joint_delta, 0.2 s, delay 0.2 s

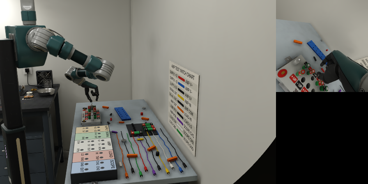R joints 58 26 -104 119 14 -107 109, 406 -30 122, 7 -18 -98, 96 -24 11, 11, tips 15 29 124, 15 66 126, 7 44 70, -10 40 64, -21 39 57. Torso joints 891. Base. Camera -447 -1554 627, 61 75 -26, 78 -63 -1

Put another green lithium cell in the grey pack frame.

R470578543486506485596499t500500500i500499499m500500503r500500502l500500502
